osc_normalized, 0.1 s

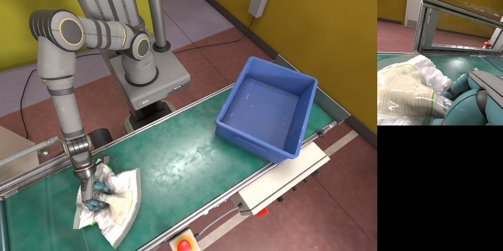R 463 -325 768, 40 28 -87, 66 -74 7, 18, tips 14 23 103, 14 47 104, 4 60 106. Camera 663 -117 1432, -40 24 -88, 51 86 1

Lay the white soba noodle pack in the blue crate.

[-0.001, 0.000, 0.014, 0.000, 0.000, 0.000, 0.95, 0.000, -0.006, 0.003, 0.000, 0.000, 0.000, 0.000, 0.000, 0.000]
